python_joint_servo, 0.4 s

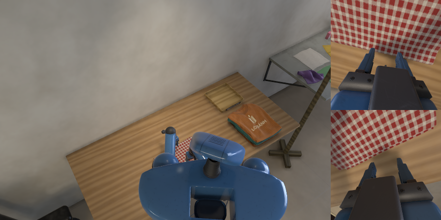R joints -36 19 83 1 -95 12, 481 77 876, 9 8 -99, 40 -91 -4, 58. L joints 2 23 76 4 -95 -142, 590 219 873, 6 -8 -100, -63 77 -10, 57. Torso joints 737. Base. Camera -589 123 2741, 64 8 -77, 8 -100 -3
right.servo_j([-0.626, 0.324, 1.452, 0.009, -1.653, 0.215])
right.gripper.move(0.058)
left.servo_j([0.041, 0.406, 1.321, 0.078, -1.666, -2.484])
left.gripper.move(0.057)
torso.move(0.737)
base.move(0.000, 0.000, 0.000)

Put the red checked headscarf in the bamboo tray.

right.servo_j([-0.658, 0.404, 1.304, 0.006, -1.629, 0.098])
left.servo_j([0.019, 0.470, 1.197, 0.036, -1.638, -2.479])
